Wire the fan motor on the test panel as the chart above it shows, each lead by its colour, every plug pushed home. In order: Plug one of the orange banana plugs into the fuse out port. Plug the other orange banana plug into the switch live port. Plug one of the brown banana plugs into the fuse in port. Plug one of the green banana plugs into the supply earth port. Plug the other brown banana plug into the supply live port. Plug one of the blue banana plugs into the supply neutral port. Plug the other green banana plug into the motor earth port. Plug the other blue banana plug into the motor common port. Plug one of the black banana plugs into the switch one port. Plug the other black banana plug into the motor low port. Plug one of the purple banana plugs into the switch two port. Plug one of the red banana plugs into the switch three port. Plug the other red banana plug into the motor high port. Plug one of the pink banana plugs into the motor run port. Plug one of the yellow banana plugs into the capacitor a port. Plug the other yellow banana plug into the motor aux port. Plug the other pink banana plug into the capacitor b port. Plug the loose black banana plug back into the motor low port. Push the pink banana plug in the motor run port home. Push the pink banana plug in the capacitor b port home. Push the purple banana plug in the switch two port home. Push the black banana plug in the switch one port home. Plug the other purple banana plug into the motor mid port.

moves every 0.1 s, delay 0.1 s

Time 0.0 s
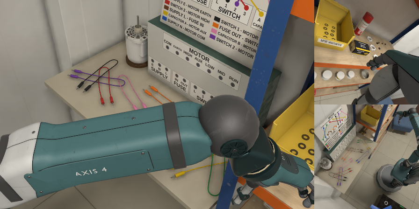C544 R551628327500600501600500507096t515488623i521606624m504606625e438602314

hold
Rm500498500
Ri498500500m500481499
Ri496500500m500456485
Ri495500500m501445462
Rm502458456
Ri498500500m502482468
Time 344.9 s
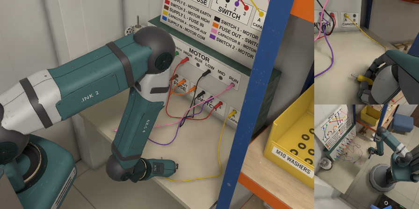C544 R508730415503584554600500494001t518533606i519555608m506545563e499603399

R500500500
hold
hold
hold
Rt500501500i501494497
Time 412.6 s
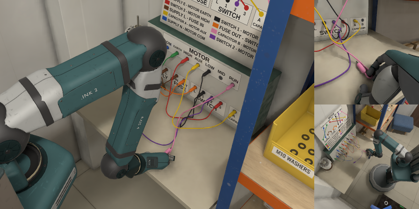C544 R501729424502578563600500498015t517526606i517569608m506544574e494608408

R473502512498491501500i500499500
R474501517499491501500
R475501519499491501500i500498500
R475501520499490500500
R476501521499490500500
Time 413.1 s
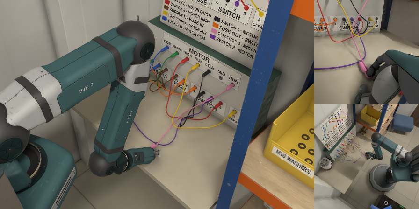C544 R488730430492579561599500513014t517526606i517568608m506544574e485608417

R477501522499490500500
R478501523499491501500
R479501524499491501500
R480501525500491500500
R481501525500491500500
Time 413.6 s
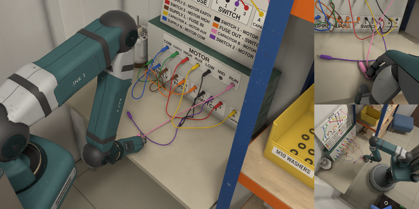C544 R476730442482580557595500531014t517526606i517567608m506544574e475606424

R481500525499491500500
R482500524499492500500
R484501520499493500500
R488501515499495501500
R492501509i500497499
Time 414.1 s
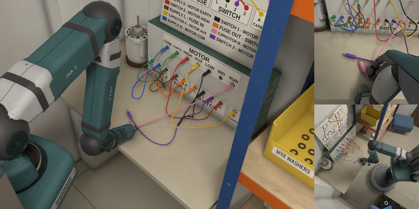C544 R468729451476581553591500542015t517526606i517569608m506544574e466603429

hold
hold
Ri500496499
R499501501501500500500
R502501503502501500500
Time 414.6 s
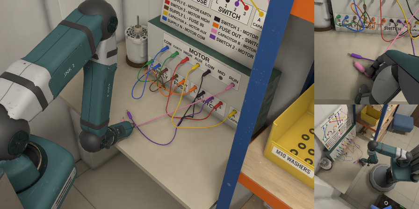C544 R467729453475581553590500543014t517526606i517568608m506544574e465603429

R505500506503503501500
R507500509504503502500i500497499
R507500511504503502500
R505500512504502502500
R503500512504502502500
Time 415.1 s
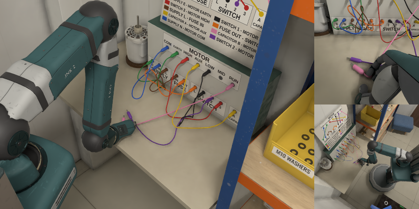C544 R470729458475577559592500539013t517526606i518565607m506544574e466605429

R501502511503501501500i499500500
R501504508502500501500i499501500
R500503504501500500500
R500503502t500501501i499502501
hold
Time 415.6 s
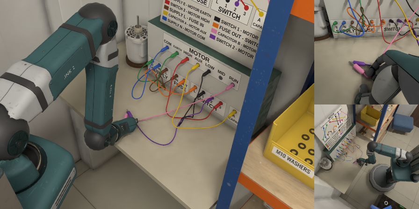C544 R470730461475574562593500538013t517527605i518565607m506544574e465606430

Ri499503501
Ri499503502
Ri499504502
hold
Rt498499501i499504502
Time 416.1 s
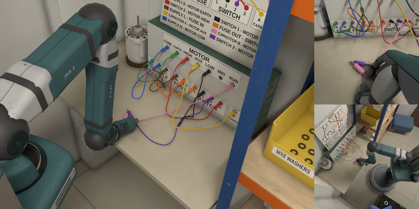C544 R470730461475574562593500538012t518527606i518565607m506544574e465606430

Ri499504502
Ri499504502
Rt499505500i500497501
Rt500505500i501496501
hold
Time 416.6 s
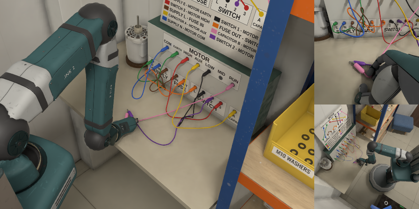C544 R470730461475574562593499538011t518529607i517565608m506544574e465606430

Ri501495500
Rt499502500i500495500
Rt499499500i500495500
Rt499496500i500495500
Ri500495500
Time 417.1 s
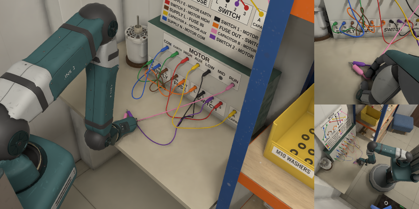C544 R471730461475574562593499538005t518532606i519560608m506544574e465606430

Ri500497500
Rt500504499i500498498m500500499
Rt501508498i501495497m500500497
Rt501511496i502492495
Ri501492496m500500497
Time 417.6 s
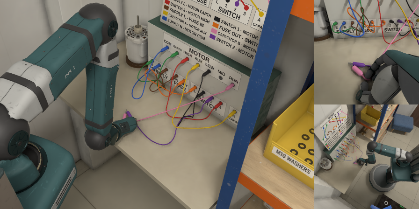C544 R471730461475574562593499538000t518535605i519557606m507544572e465606430

Rt500506498i501493497m500500497
R499501500m500500497
R499501499t500504499i501494498m500500497
Rt500505498i501493497m500500497
R500500500500500500500i501492497m500500497
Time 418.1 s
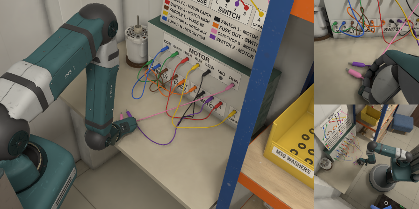C544 R471730461475574562593500538000t518540604i519554606m507544568e465606430

Rt500506498m500500497
Rm500500497
R499501500t501507497i502492496m500501498
Ri502491496m500501498
Rt500507496
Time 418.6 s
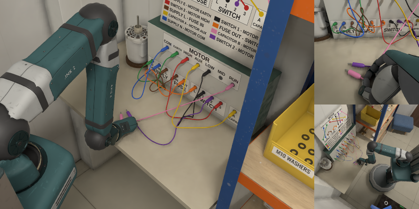C544 R471730461475574562593499538000t520540605i522553607m507544563e465606430

Rt499507497i499492496
Rt500506497i501493496
Rt500507496i501492495
Rt500506497i500493496
Rt500505497i501494497
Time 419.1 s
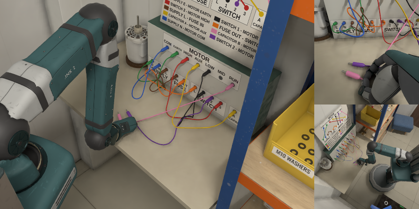C544 R471730461475574562593499538000t518539606i520552608m507545562e465606430

Rt500504498i500495497
Rt500503498i500496498m500500501
Rt499497500i499503499m500499505
Rt499491501i498511500m500498508
Rt499489502i498514500m500499506
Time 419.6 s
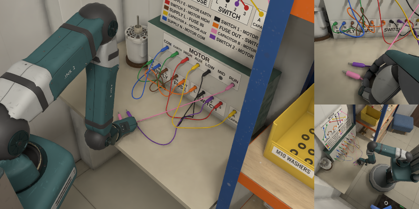C544 R471730461475574562593499538000t518538606i519553607m507544565e465606430

Ri498513501
Rt500492502i499509501m500500502
Rt499494500i499506500m500500505
hold
R500496500t499499499i500502500
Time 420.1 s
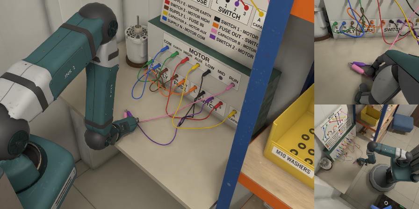C544 R471730461475574562593500538014t518527607i517569607m507543573e465606430

R500487500t500505498i501495499m500500499
R501479497498499499500t501512496i502489496m500500497
R503475491494498498500t502518493i503483493
R504477487491497497500t500499501i500500501m500500501
R504483486491497497500t499492503i498507504
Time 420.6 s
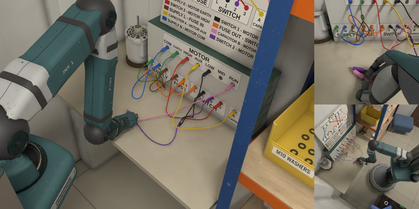C544 R472720458476579556592500540000t519539602i519557603m507543572e466593427

R503490490493497498500
Rt499494502i499504502
R500499499
hold
hold
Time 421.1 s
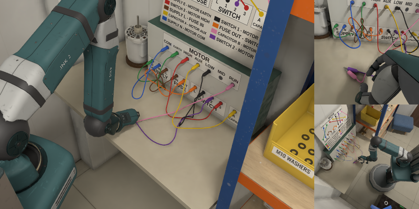C544 R472718455476583550591501542012t517528606i517566608m507543574e466588424

Rt499492501i499508500
hold
Rt499494500
hold
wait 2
R500502503499499499500
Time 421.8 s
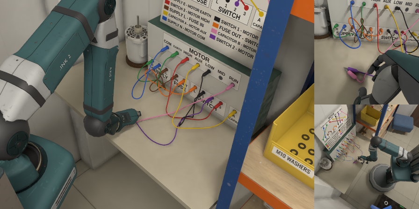C544 R472718455476583550591500542023t516520607i516574608m507543574e466588424

R501505510497496498500
R502508515495494497500
R502510518494493497500
R502514516495494497500
R501518511497496498500
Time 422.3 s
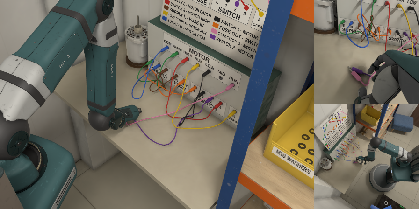C544 R473724462476588541586500551023t516520607i516574608m507543574e464590426

R500520505
R500517502
R502511503
R505505506
R508501509
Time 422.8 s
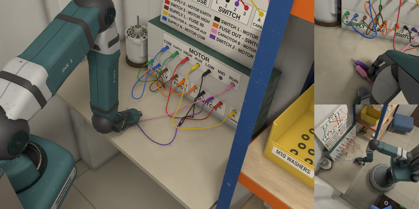C544 R474730464476588541586500552023t516520607i516574608m507543574e465597428

R509500510
R509500510500501500500
R509500510
R507500507
R503500503
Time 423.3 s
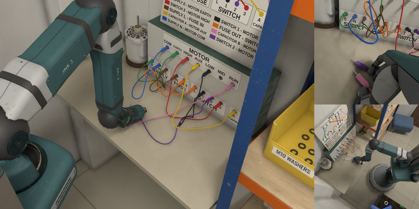C544 R478730469476588541586500551023t516520607i516574608m507543574e466597428

hold
hold
hold
hold
hold
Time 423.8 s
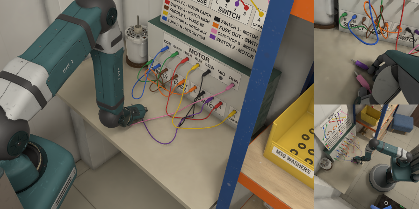C544 R478730469476588541586500551023t516520607i516574608m507543574e466597428

R498501499503503502500t501505500i501495500
R496501499507506504500
R495501498509507505500i501495500
R495500498508506504500t500502500i500497500
R496500499
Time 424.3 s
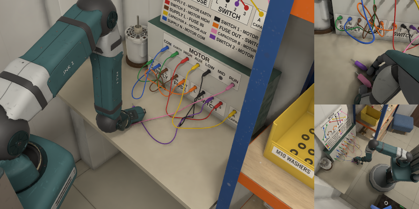C544 R476729469475582552590500543016t517525607i517568608m507543574e466600429

R498501500502501501500
R500502500t500501499i501496499m500500499
R500503500t500501500i500499500m499500500
Rt500503499i501496499m500500499
Rt499501501i499501501m500500501
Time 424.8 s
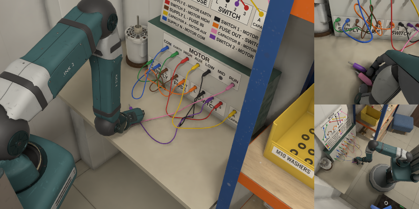C544 R476730469475581553591500542012t518527606i518565607m506543573e466601429

Ri499502501
Rt499499501
Ri499503501
hold
Rt500504501i500496501
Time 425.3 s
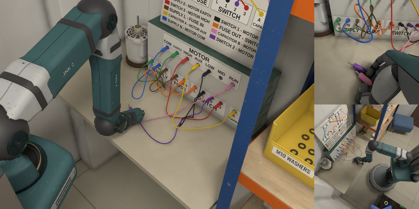C544 R476730469475581554591500542012t518528606i517566607m506543574e466601429

Rt500504500
Rt500504500i501495500
Rt500503500i501495500
Ri501495500
Rt499502500i500495500
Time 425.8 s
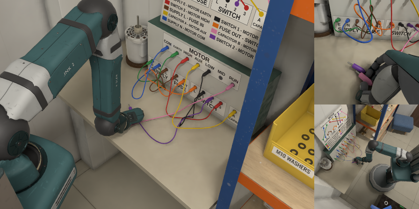C544 R476730469475581554591500542004t518532606i519560608m506543574e466601429

Rt499497500i500495500
Rt499501499i500497499m500500499
Rt500506497i501494497m500500497
Rt501511496i502491495
Rt501510496m500500497
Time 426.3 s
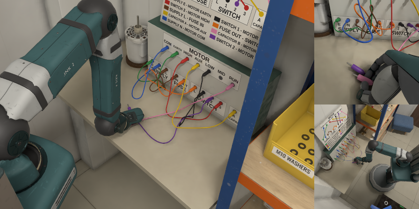C544 R476730469475581554591500542001t518534605i519557607m507543572e466601429

Rm500500497
R500500500t501509496i501491495m500500497
R500496500m500500497
R501491500m500500497
R503488499500501500500t501507497i502492496m500500497
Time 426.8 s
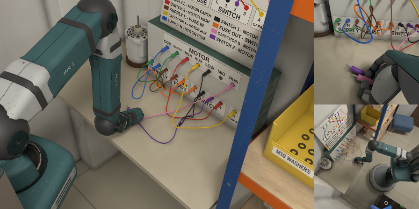C544 R476728469475581553591500542000t517535605i519557608m507543567e466600428

R505488498t501504499i501495498m500500497
R507488497500502500500t501503499m500500497
R506490497m500501498
R504494499m500501498
Rm500501499
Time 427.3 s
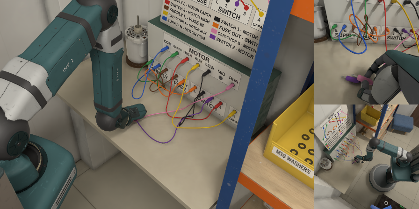C544 R479723468476581554592500540000t518535606i519557608m507544563e467594426

hold
hold
R500494494500501500500t500505498i501494497
R500486488t501508497i502492496
R500476481500502500500i502491495
R501470475500504500500t501509496
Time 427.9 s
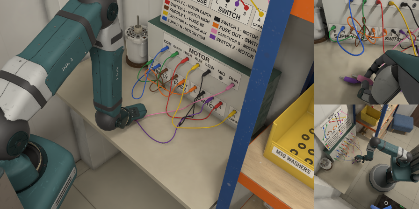C544 R479719465477581554592500539000t517535606i519556608m507545563e467589424

R507469468500506501500t501510495i501490494
R512473463500509502500t501512494i501488493
R519479461500511502500t502514493i502486492
R523485459500513503500t503515491i502485490
R526488459500515503500t503517490i502484489
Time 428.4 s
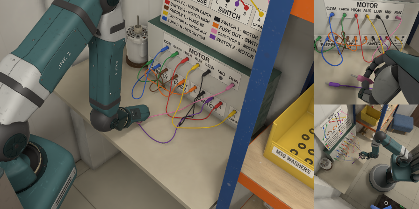C544 R485705447483580557597502525000t517535606i519556608m507545563e473576413

R528490459500516503500t503519489i504483488
R532492461501517504500
R536493464501518505500
R541495469501519506500i504482487
R545497474502519507500
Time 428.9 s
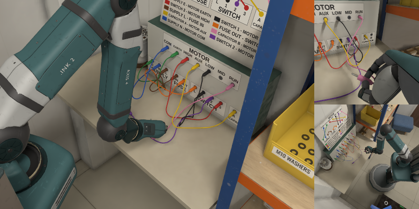C544 R502701428495579561599510496000t517536606i518556608m507545563e483570398

R547500477503519508500
R548500479503519508500
R549501482503518509500
R550502486504518510500
R550503493505518511500
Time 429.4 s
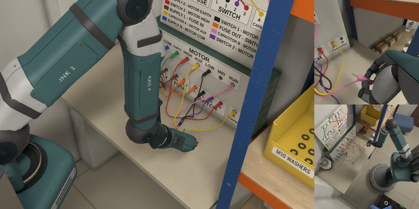C544 R529701419505574567588528462000t517536606i519556608m507545563e489568387

R549505500505518512500
R548507508505517513500
R547508514505516513500
R545509520504513511500
R541511524503510509500
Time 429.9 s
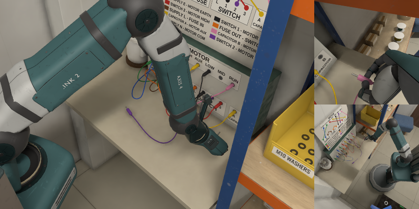C544 R551704424508570571567549444000t517536606i519556608m507545563e494575387

R536513528502506506500
R531513531502503504500
R524512530501500502500
R518509525
R513506519500499500500
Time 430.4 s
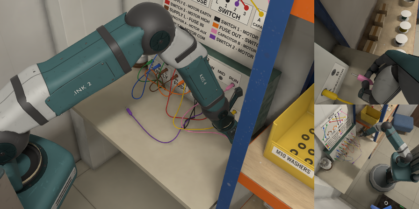C544 R567710440507569572558556441000t517536606i519556608m507545563e498589393

R508504513500499500500
R504502507t503516491i503484489
Rt503513493i503487492m500501499
R500500500500500499500t502509495i501491494
Rt502508496i502491495
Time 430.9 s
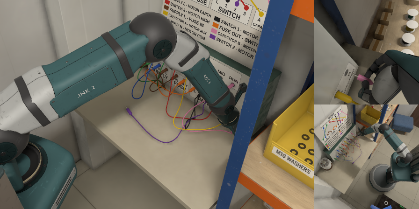C544 R570712445506569573559556442000t517536606i518556608m507545562e498593395

hold
hold
R501499501498498503500
R502498502495497505500
R503498502494496506500
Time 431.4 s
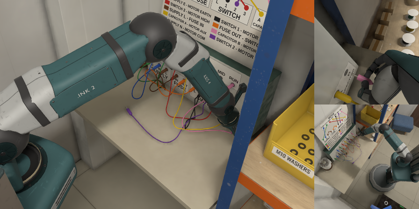C544 R570712445503570571559556442000t518535606i519556609m507546562e498593395

R503499502495496506500
R503499503
R503500503499499501500
R503500503
R503500503
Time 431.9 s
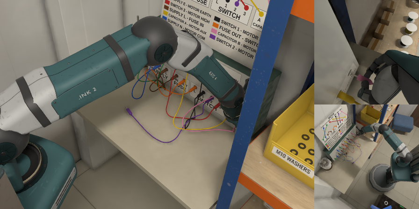C544 R571712446496574567558557441000t518535606i519556609m507546562e499596395

R504499503
R504499503
hold
hold
Rt502511494i501489493m500500501
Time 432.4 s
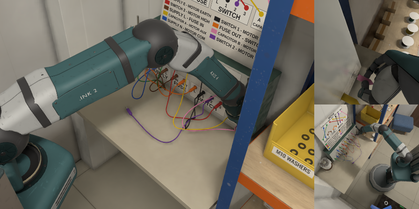C544 R572711447496574567558557441000t517535606i519556609m507546562e499597396

Rt502512494i502488492
Rt502511494i502489493m500499500
R501500501504504496500t502508496i502491495m500500499
R502500502508508493500
R503499503507506494500
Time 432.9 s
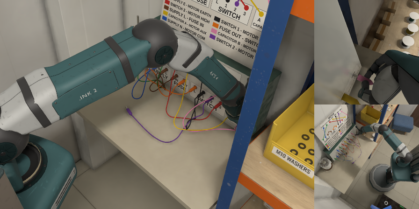C544 R573711448501572570558557441000t517535606i519556609m507545562e499596396

R504498504t502511494i502489493m500500501
R505498505t502513494i502487492
R505498506t503514492i503486490
R506498507t503516491i503484489
R507498508t504518490i503482487
